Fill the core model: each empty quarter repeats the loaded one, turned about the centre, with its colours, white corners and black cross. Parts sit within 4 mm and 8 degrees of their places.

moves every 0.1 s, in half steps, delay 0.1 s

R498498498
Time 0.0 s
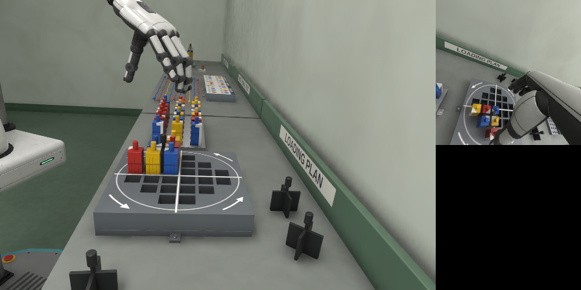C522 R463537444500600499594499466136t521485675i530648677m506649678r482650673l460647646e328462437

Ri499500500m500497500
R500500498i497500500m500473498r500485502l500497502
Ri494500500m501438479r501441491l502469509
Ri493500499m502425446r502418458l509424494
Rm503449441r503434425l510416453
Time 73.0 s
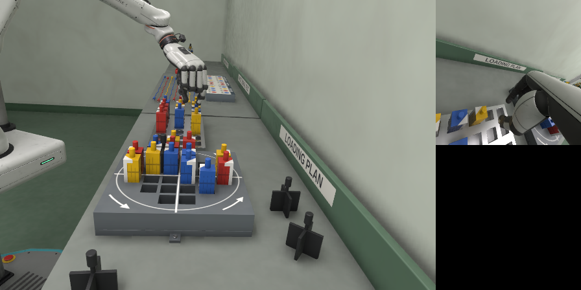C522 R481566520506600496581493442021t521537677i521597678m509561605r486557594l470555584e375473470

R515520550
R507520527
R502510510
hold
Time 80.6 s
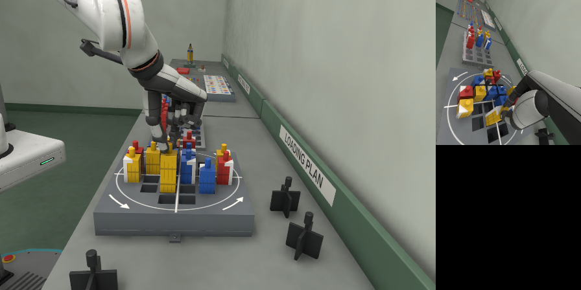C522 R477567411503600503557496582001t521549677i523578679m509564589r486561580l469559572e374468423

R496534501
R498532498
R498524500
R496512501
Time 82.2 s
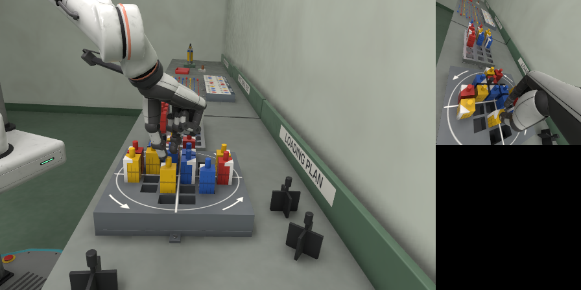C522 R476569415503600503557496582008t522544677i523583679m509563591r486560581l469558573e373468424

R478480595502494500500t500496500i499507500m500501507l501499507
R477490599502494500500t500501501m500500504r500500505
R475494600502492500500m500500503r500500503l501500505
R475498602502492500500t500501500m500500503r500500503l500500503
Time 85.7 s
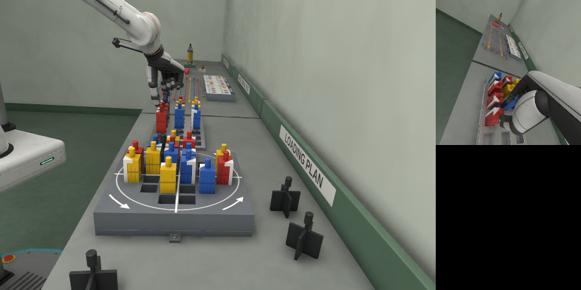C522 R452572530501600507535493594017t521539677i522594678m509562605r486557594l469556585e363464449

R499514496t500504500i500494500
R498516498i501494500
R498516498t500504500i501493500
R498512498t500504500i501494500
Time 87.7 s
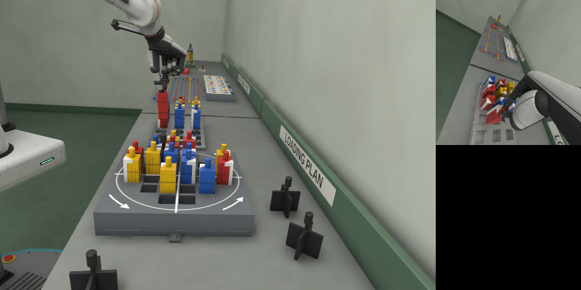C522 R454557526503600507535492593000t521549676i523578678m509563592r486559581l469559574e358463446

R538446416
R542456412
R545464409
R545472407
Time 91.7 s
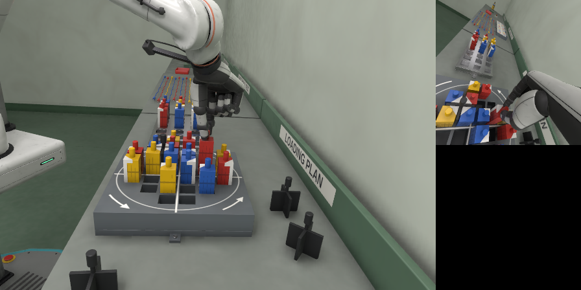C522 R498566436501600503537497593000t522550676i524579679m509564589r485561579l469559573e392477426

R496534501
R498532498
R498526498
R498516498
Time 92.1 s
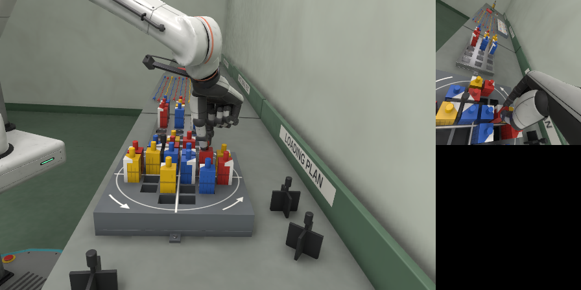C522 R498574436502600503537497593000t522550676i524579679m509564589r485561579l469559573e394478426

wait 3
Rt502508498i501492498
R496498501t500499500i500499500l500500501
Ri500501500l500500501
R496494501t500499500i500501500l501500500
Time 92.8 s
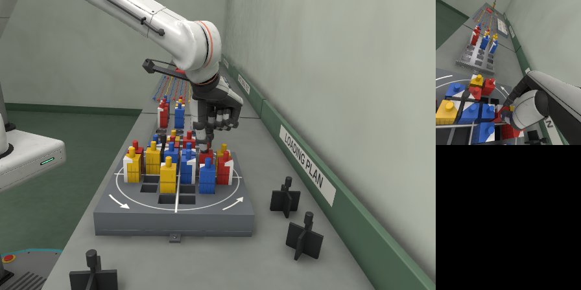C522 R498575436502600503537497593001t522549676i524580679m509564589r485561579l469559573e394479426

R496482501t500499500i500502500l501500500
R495466509t500498500i499503500
R490460534500496500500t500492500i498510499m500499506r500498505l501498503
R480464562500492500500t500488500i498515499l500499505
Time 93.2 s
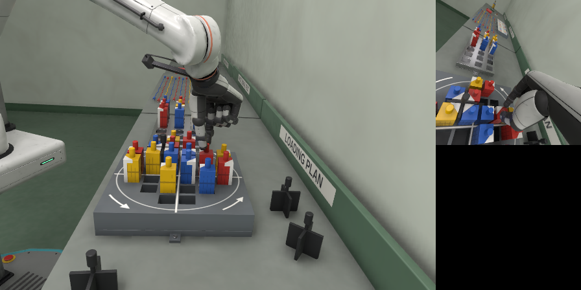C522 R497573437502600503537497593004t521547677i524581679m509564589r485561579l469559573e393477426

R474476584500490500500t500491500m500496507r501496506l500499505
R470488597500486500500t500497500i499506500m499499508r500499508l501499505
R469496601502484500500m499500507r500499506l501500504
R469498601502484502500m500502505r500501505l501500502
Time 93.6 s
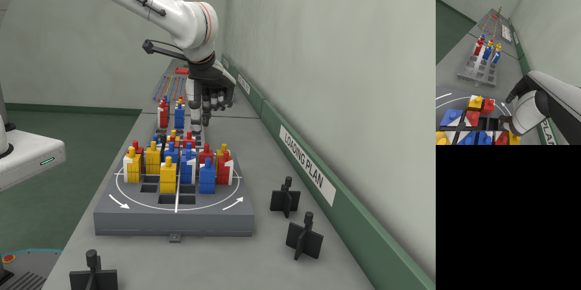C522 R493566454502600502529497596021t521536677i522596678m509560599r486557588l469557579e388474433

R469496601502484502500m500500503r500500503l500500502
R469498601504484499500m500501503r500500503
R469498601504484499500
R469498601504484499500l501499501
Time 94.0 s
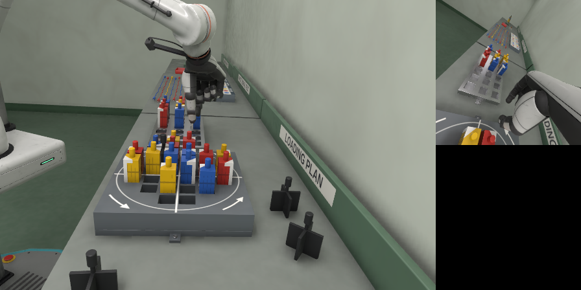C522 R487566474501600503519497598021t521537677i522597678m509561604r486557593l469557582e386472440

R469498601504486501500
R469498601502486502500l501499501
R469496601502484500500l501499501
R469496601504484499500
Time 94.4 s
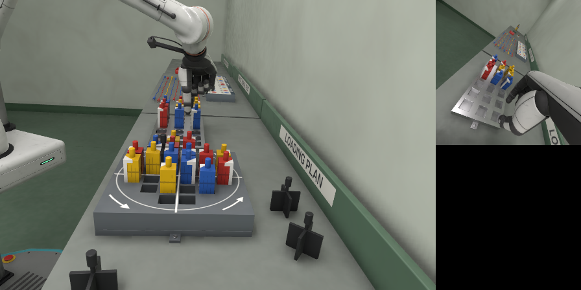C522 R480566500500600504506496600021t521537677i522597678m509562605r486557594l470556584e386473447

R469498601504484499500
R469500601504484499500
R471498600504486501500
R470500598502486502500
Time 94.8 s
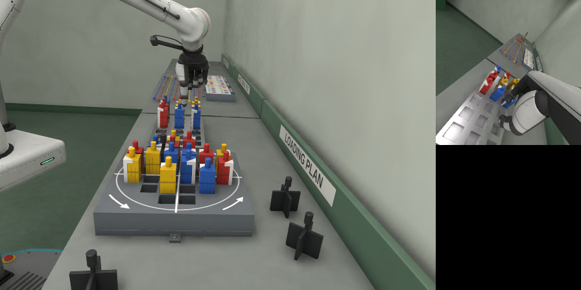C522 R474566523500600505493495600021t521537677i522597678m509562605r486557594l470555584e388475454

R474504586502488500500
R478510571504490499500
R484516547
R490518526502498500500
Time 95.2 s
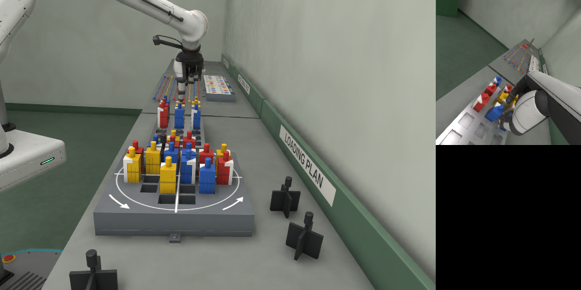C522 R468568543498600505484494599021t521537677i522597678m509562605r486557594l470555584e391479463

R495510509
hold
R500498498
R498498498502500500500
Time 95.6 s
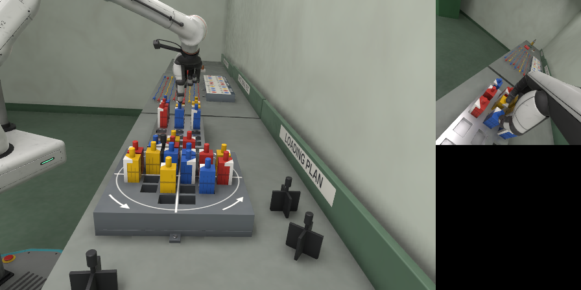C522 R467570546498600506483494598021t521537677i522597678m509562605r486557594l470555584e391480465

hold
R499500496t500503500i500497500
R501504496t500505500i500495500
R501510494i500495500
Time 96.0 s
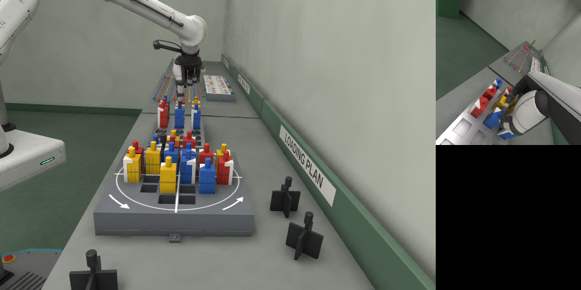C522 R467571546498600506483493598020t521537677i522596678m509562605r486557594l470555584e391480464

R499514494502500500500t500504500i500495500
R499516494t500504500i500495500
R499514496t500504500i500494500
R498514498t500504500i500494500
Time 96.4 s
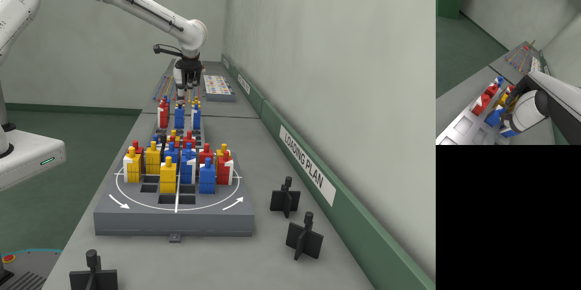C522 R468574545498600507483493598011t522543677i522590678m509562605r486557594l470555584e392481464

R498512498t500504500i501494500
R498510498t500504500i501494500
Rt500504500i501494500
Rt499504500
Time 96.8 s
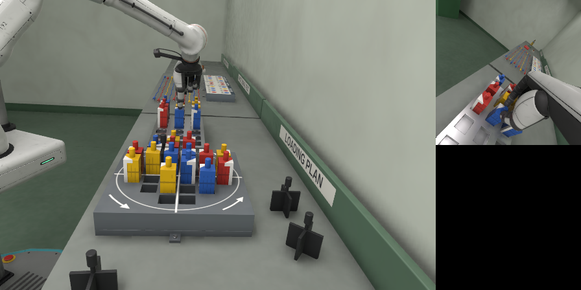C522 R468577545498600507483493598002t522548677i523582679m509562605r486557594l470555584e393481465

Rt500503499i500495498r500500499
Rt501509497i502490496m500500496r500500496l500501497
Rt502515495i503484494l501500496
Rt502516495m500500495r500500496l501501496
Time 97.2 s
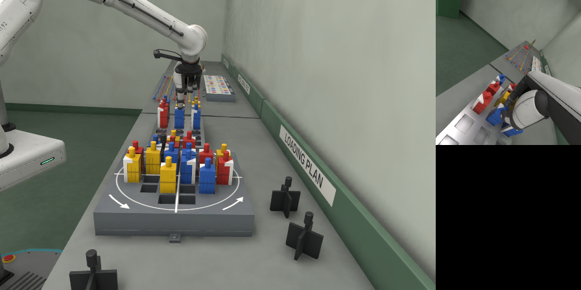C522 R468577545498600507483493598000t522550677i523580678m509562603r486557592l470556582e393481465

R498494498t501516495i502484494m500500496r500500496l501501496
R498482498m500500496r500500496
R498466500m500500496r500501496l500501497
R498448500t502516495m500500496r500501496l500501497
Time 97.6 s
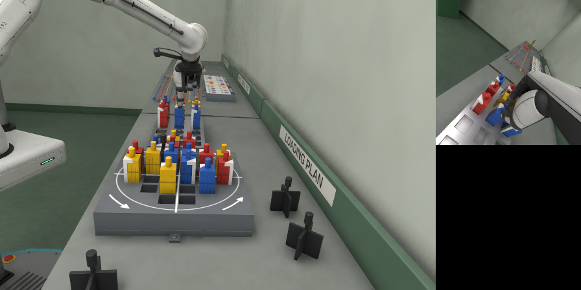C522 R468575545498600507483492598000t521550676i523579678m509563598r486557587l470557578e393481464

R497432496m500500496r500501496l500501497
R497414482500504500500m500500496r499501496l500501497
R498410464500512500500m500500496l500501497
R498416443500520500500m500501496r499502498l500501498
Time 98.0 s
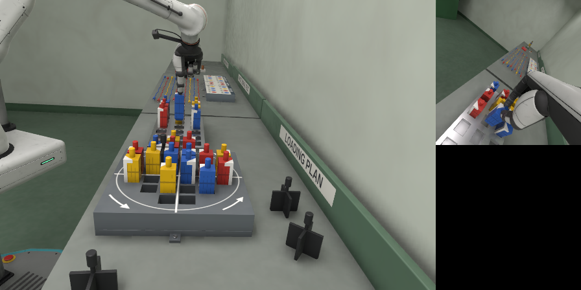C522 R468562544498600507484492598000t521550676i523579678m509563593r486558582l469558574e389478462

R497428425498528502500
R495440414498532502500
R496450407500534500500r500502499
R495458401500536500500
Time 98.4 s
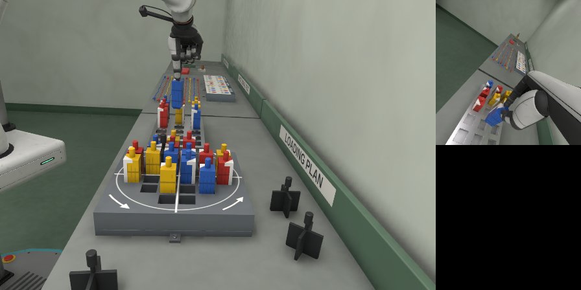C522 R468545526500600508507492599000t521550676i523579678m509564590r485560580l469559572e377469453

R497466399498534500500
R497472399496534501500
R496478397496534501500
R496482395498534500500
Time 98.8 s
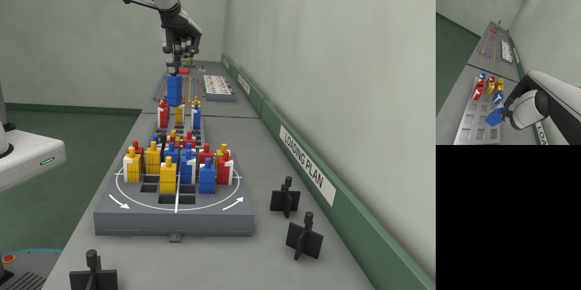C522 R467538504502600508534492594000t521550676i523579678m509564589r486561580l469559572e362463444

R498488395498534500500
R498492393496534501500
R498496393496534501500
R496498393496534501500
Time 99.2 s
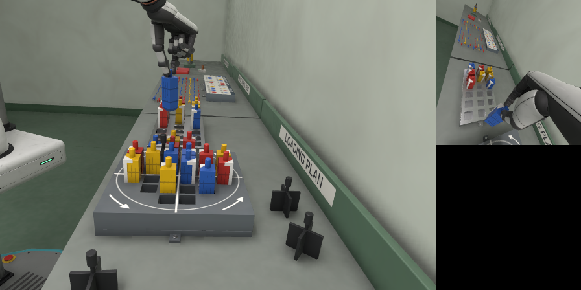C522 R466536481504600508557492582000t521550676i523579678m509564589r486561580l469559572e349461439

R496498393496536501500
R498498395496536501500
R498500393496534501500
R498500395496534501500
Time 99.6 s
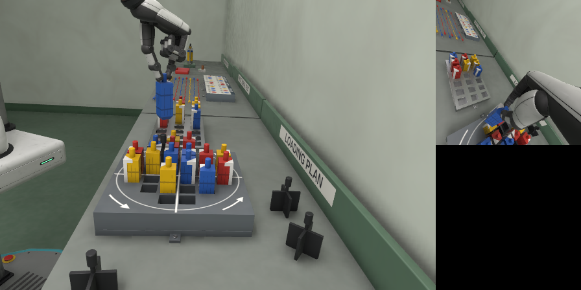C522 R466535458505600506577492563000t521550676i523579678m509564589r486561580l469559572e339461439

R498500393498534500500
R498502393496534501500
R498504395496534501500
R498510397496534501500
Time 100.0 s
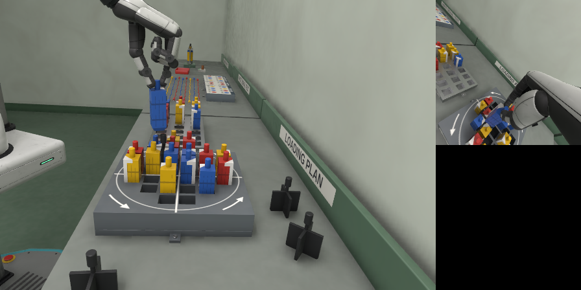C522 R465536435506600505591492541000t521550676i523579678m509564589r486561580l469559572e335461441

R499518399496534501500
R499526411496526501500
R498532429498518500500
R500532455498510500500
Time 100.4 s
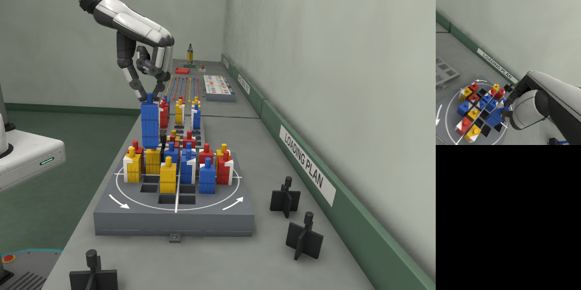C522 R465540415507600503598493521000t521550676i523579678m509564589r486561580l469559572e335461442

R500528476
R498516490
hold
R500498500
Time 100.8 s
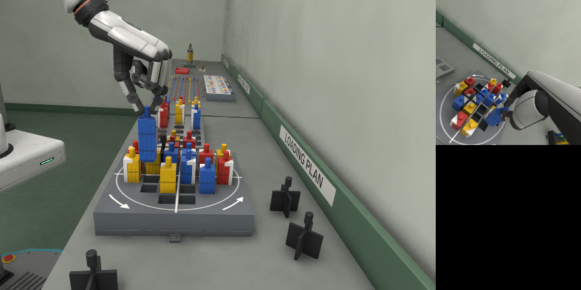C522 R465545410507600503598493518000t521550676i523579678m509564589r486561580l469559572e338461441

hold
hold
hold
R500514498
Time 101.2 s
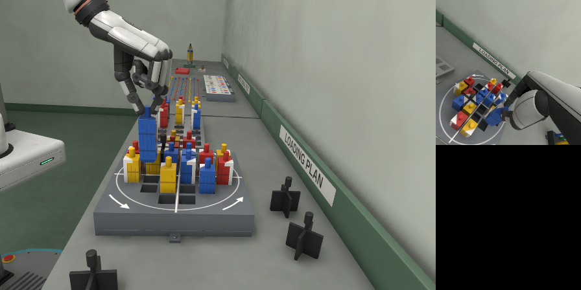C522 R465545410507600502598493518000t521550676i523579678m509564589r486561580l469559572e338461441

R500532498500500502500
R500548498501500504500
R500558500
R500560500
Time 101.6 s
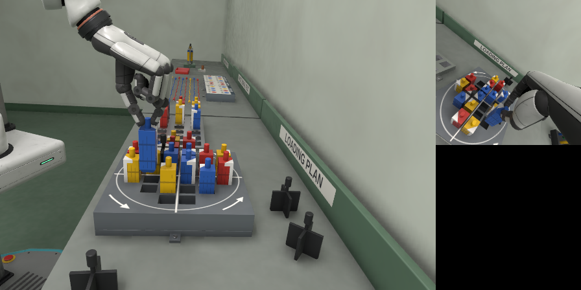C522 R465553410505600503598495518000t521550676i523579678m509564589r486561580l469559572e340461440

R498550500
R498538498
R498528498
R498524500
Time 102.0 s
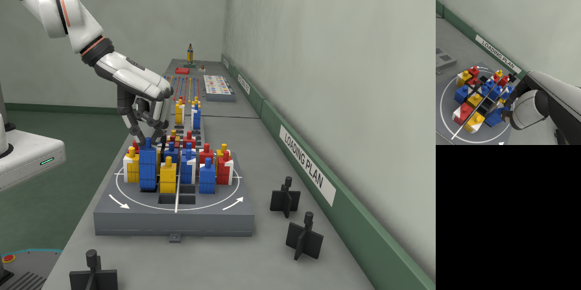C522 R465564410505600503598495518000t521550676i523579678m509564589r486561580l469559572e344461438

R498526500
R498530500
R498534500
R498530498
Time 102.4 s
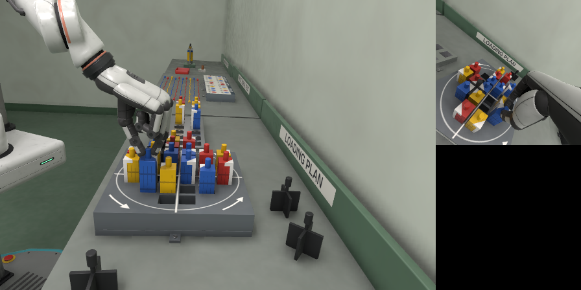C522 R465571410505600503598495518000t521550676i523579678m509564589r486561580l469559572e347461437

R498524498
R498512500
R498502500
hold
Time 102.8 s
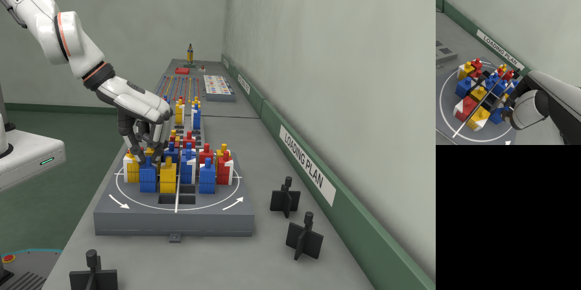C522 R465575410505600503598495518000t521550676i523579678m509564589r486561580l469559572e349461436

hold
Rt501508498i501492498
R498500500t499500500i500499500
R498498500t500499500i500501500
R500496500t500498500i500501500
R501482504i500502500
R500468510t500498500i499503500
R502460536t501492500i499510500m500498504r500497504l501498504
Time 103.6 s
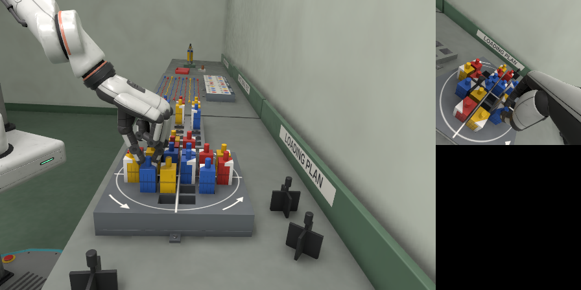C522 R465573410505600503598495518004t521547677i523582678m509564589r486561580l469559572e349461436

R507466564t501489500i499513500m500497506r500496505l500498504
R511478587t500492500m500499511r500498508l501497508
R511490602i499505500m500500508r500499505l500499505
R512496605500500500500m500500506l500500504
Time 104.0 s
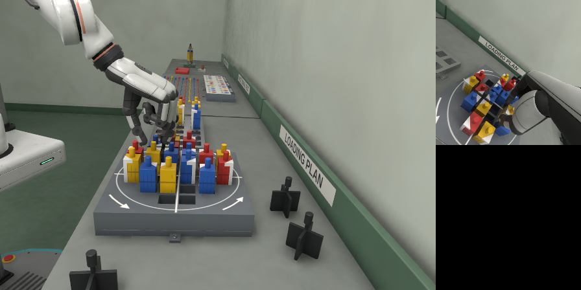C522 R467567423505600502598495518019t522538677i522594678m509561597r486557586l469557577e343461439

R512498605m499500503r500500503l501500502
R512498605m499500503r500500503l501500502
R512498607m500501503r500500503l501500502
R512498607r500500503l500500502
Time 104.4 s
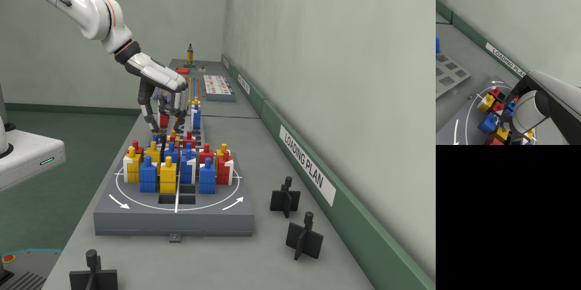C522 R470566446504600501598495518021t521537677i521596678m509561603r486557591l470556582e342461439

R512498605
R512498607l501499501
R512498607l501499501
R510500606502502498500
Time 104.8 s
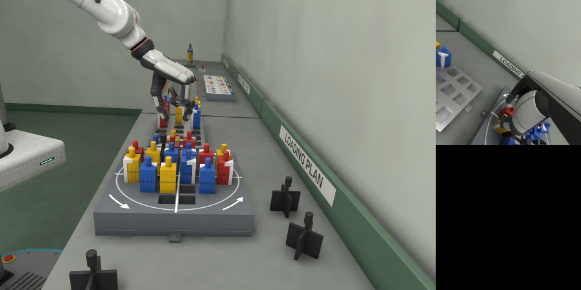C522 R474566470505600501598495518021t521537677i521596678m509562605r486557593l470556584e347461440

R512500605
R512498605
R512498605
R512498604
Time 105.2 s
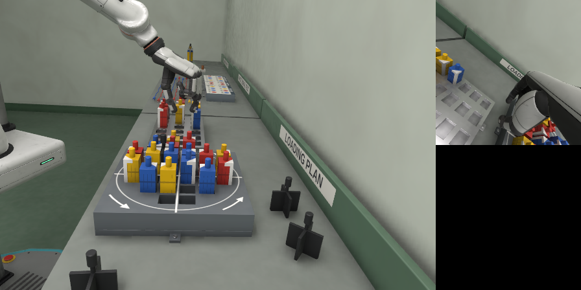C522 R477566494505600501598495517021t521537677i521596678m509562605r486557593l470555585e355462444

R514500603
R514498603
R512498604
R512498604
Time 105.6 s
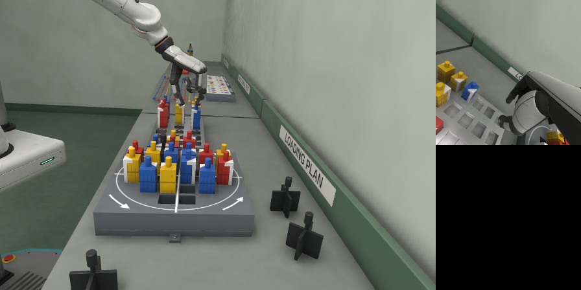C522 R480566517505600501598495517021t521537677i521596678m509562605r486557593l470555585e365465453

R511500602
R511506587502500498500
R509512574
R505516550
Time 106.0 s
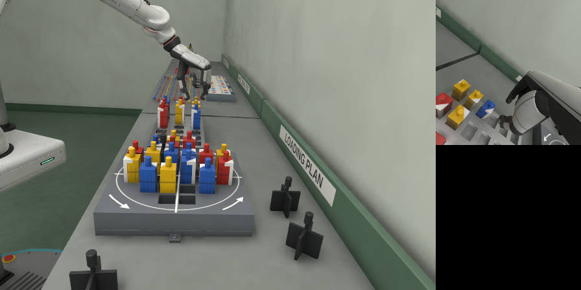C522 R483567539506600501598494517021t521537677i521596678m509562605r486557593l470555585e373470465

R503518528
R502510510
hold
hold
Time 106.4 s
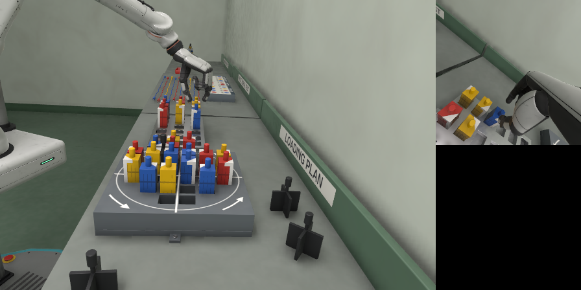C522 R484571547506600501598494517021t521537677i521596678m509562605r486557593l470555585e377474470

R497498496
R497500496t500503500i500495500
R497504496t500505500i500493500
R497510494t500505500i501493500
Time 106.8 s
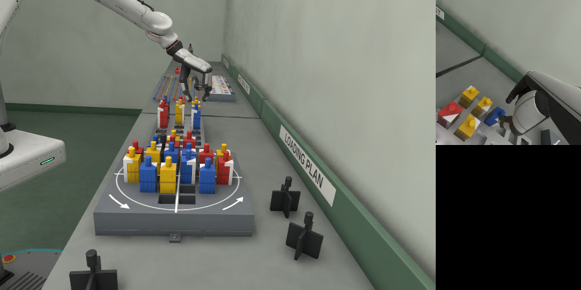C522 R484571547506600502598494517020t521537677i521595679m509562605r486557593l470555585e376474470

R497514494t500505500i501493500
R497514494502500498500t500504500i501493500
R497514496t500504500i501493500
R498514498t500504500i501493500
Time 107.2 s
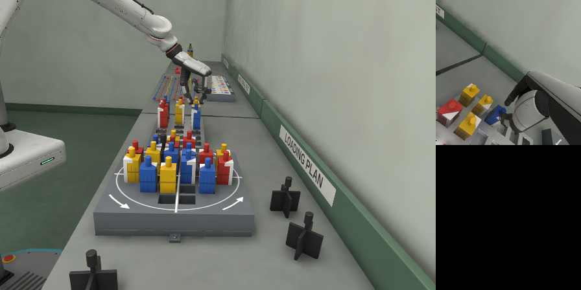C522 R484574547507600502598493517008t522544677i522585679m509562605r486557593l470555585e376474470

R498512498t500505500i501493500
R498508498t500505500i501493500
R498502498t500503499i500495498
R498502498t500508497i501489495m500500497r500500497l500501497
